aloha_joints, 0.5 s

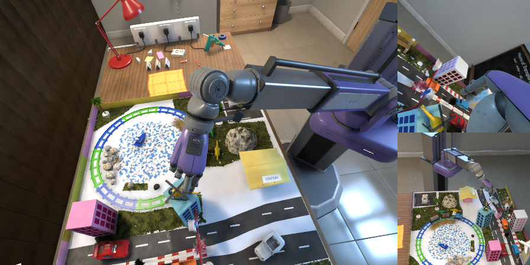R joints 33 113 220 26 -82 -65, 710 -329 340, 14 -25 -96, 86 51 0, 72, tips 15 4 122, 24 91 123, 7 91 123, -8 31 78, -18 32 70. Torso joints 537. Camera 838 -166 804, -43 -39 -82, -60 80 -6
[0.569, 1.975, 0.220, 0.447, -1.432, -1.140, 0.77, 0.015, 0.004, 0.122, 0.024, 0.091, 0.123, 0.007, 0.091, 0.123, -0.008, 0.031, 0.078, -0.018, 0.032, 0.070, 0.537]

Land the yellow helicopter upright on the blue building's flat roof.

[0.580, 2.061, 0.166, 0.450, -1.516, -1.109, 0.78, 0.015, 0.004, 0.122, 0.023, 0.091, 0.122, 0.007, 0.091, 0.123, -0.008, 0.031, 0.077, -0.018, 0.032, 0.071, 0.537]
